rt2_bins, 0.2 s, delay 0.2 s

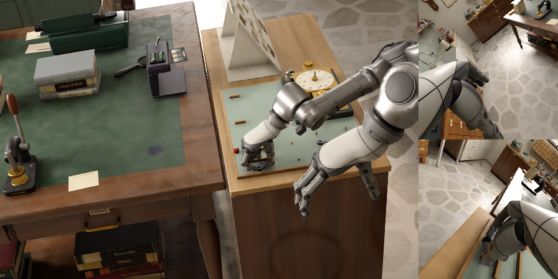R 714 -358 15, 4 0 -100, 99 12 4, 4, tips 17 36 122, 19 64 123, 7 47 70, -11 45 62. L 634 237 434, 0 0 -100, -100 0 0, 104, tips 9 10 133, 25 -112 135, 6 -113 135, -11 -113 131. Base. Camera 830 1004 1172, 1 -80 -60, -99 9 -13

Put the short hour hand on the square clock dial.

0 128 128 136 128 128 128 255 128 128 128 128 128 128 128 129 127 128 129 128 128 128 128 128 128 128 0 128 128 128 128 128 128 128 128 128 128 128 128 128 128 128
